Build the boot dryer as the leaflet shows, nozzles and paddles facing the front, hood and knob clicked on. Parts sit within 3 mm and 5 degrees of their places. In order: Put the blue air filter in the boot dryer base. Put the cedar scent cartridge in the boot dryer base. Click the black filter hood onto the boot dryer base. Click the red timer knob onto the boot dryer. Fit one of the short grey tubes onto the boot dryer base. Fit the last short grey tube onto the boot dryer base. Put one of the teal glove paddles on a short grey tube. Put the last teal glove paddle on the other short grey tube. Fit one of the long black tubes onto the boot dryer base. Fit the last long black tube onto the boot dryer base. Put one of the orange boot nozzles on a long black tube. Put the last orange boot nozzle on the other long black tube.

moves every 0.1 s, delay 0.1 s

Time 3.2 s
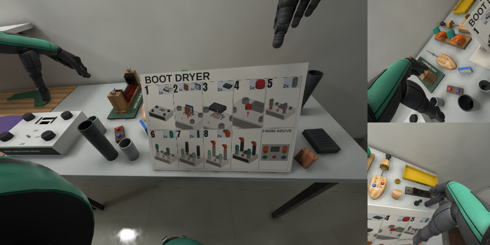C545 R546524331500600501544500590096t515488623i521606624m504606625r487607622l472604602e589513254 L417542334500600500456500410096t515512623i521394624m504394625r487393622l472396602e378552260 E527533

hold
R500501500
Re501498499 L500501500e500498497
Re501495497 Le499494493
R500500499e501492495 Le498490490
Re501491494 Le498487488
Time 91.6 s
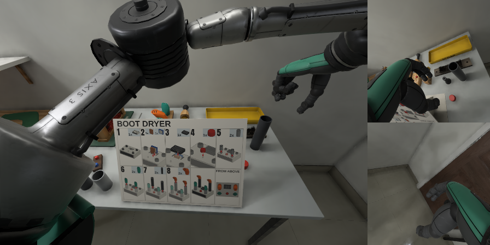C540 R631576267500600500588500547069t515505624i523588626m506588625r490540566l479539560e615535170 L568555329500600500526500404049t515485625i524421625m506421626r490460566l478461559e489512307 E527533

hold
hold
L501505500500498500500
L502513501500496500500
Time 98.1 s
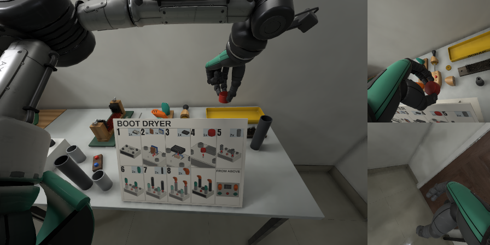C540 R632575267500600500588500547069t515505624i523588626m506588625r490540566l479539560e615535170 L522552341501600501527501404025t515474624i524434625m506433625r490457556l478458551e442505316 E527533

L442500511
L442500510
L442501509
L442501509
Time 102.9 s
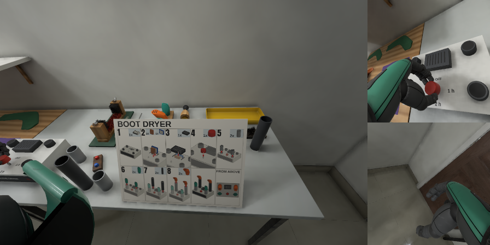C540 R632576267500600500588500547069t515505624i523588626m506588625r490540566l479539560e615535170 L313606335501600500538499408025t516474624i523434625m506434625r490457556l478458551e382564256 E527533

hold
L500503500
L499506500501500500500
L499508500
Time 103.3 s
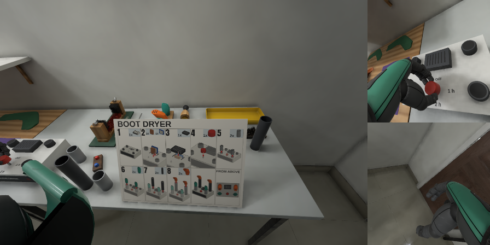C540 R632576267500600500588500547069t515505624i523588626m506588625r490540566l479539560e615535170 L313607335501600501538500408025t516474624i523434625m506434625r490457556l478458551e382564256 E527533

L500507499
L500508499
L500508500t500477493
L500506500
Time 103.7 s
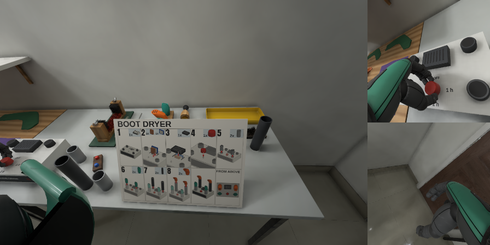C540 R632576267500600500588500547069t515505624i523588626m506588625r490540566l479539560e615535170 L313610335501600501538500408025t515474624i523434625m506434625r490457556l478458551e382565257 E527533

hold
hold
hold
L500502500t503466487i498516495m500517493l500500501
L500505500t505457479i498521492m499522489
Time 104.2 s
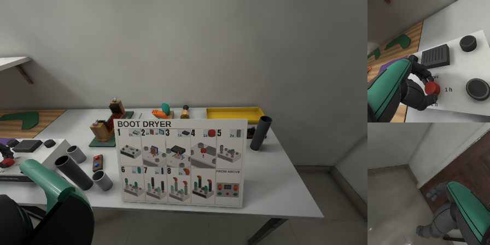C540 R632576267500600500588500547069t515505624i523588626m506588625r490540566l479539560e615535170 L313611335501600501538500408025t515474624i523434625m506434625r490457556l478458551e383566257 E527533

L500506500499500500500t505456479
L500508500i497522492m500522490
L499513500m502522490
L499517500
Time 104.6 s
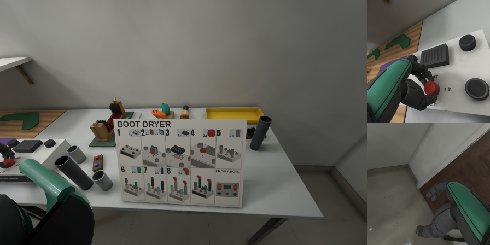C540 R631576267500600500588500547069t515505624i523588626m506588625r490540566l479539560e614535170 L313612336500600500538500408024t514473624i523434625m506434625r490457556l478458551e382566258 E527533

L499517499t507455477i498521492m498522490l500500499
L499517499
hold
hold
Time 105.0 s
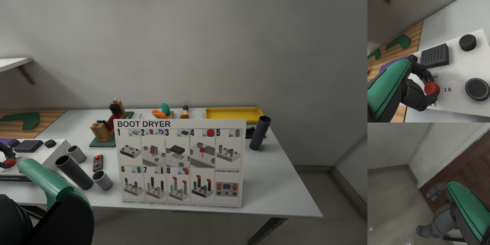C540 R631576268500600500588500547069t515505624i523588626m506588625r490540566l479539560e614535171 L312612336500600501538501408024t514474624i523435625m505435624r490457556l478458550e382566259 E527533

L498509499t507456479i497520493m500521491
L498503499t506458481i498518494m500520492
L499500500t506459482m500519492
L500498500t506460483i498517494
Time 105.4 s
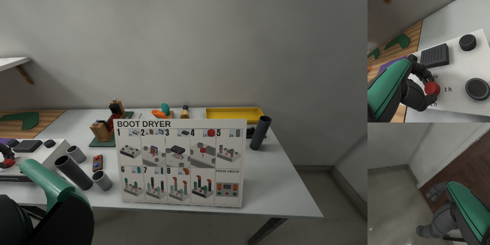C540 R632576267500600500588500547069t515505624i523588626m506588625r490540566l479539560e615535170 L313612335501600500538499408024t514474624i524435625m506435625r490457556l478458550e382565257 E527533

L500497500t505461483m500518492
Lt505462484
L500498501
hold
E502501
E518504
E544511
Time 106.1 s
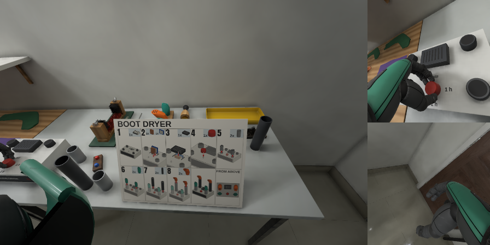C540 R632576267500600500588500547069t515505624i523588626m506588625r490540566l479539560e615535169 L313611336501600500538499407024t515474624i525435625m507435625r490457556l478458550e383565257 E527534

E568516
E574518
E557514
hold
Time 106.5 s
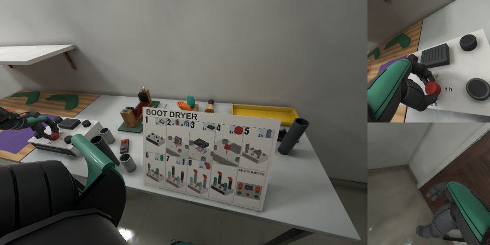C542 R637575233500600500597500523069t515505624i523588626m506588625r490540566l479539560e597534143 L346611379501600500514499401024t515474624i525435625m507435625r490457556l478458550e394564286 E542537

hold
hold
hold
hold
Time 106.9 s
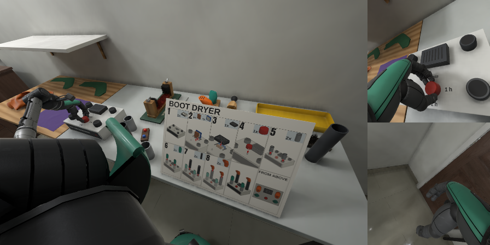C543 R638575223500600500599500516069t515505624i523588626m506588625r490540566l479539560e590534136 L358610391501600500506500400025t515475624i525435625m506434625r490457556l478458550e399564294 E546538

hold
L500499500t504467487i497514495m499515493
L500500500t501486497i499506499m499507498
Lt500501500i500499500m500499500
Lt500501500
Lt500501500i500498500m501498500
Lt500501500i500498500m500498500
L500495499t500503499i500495500m500496500
